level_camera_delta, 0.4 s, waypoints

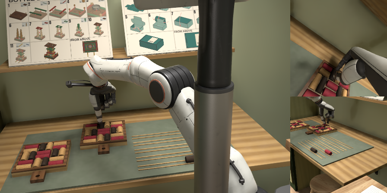R -231 554 1194, 0 100 0, -12 0 99, 0, tips 22 51 177, 23 83 178, 9 62 106, -14 57 94, -31 56 84. Base. Camera 629, -2 36 93, 100 6 0

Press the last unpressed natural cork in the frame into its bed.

R527510507500500500501t500499500i500501500m500500500r500500500l501500499 B500500500
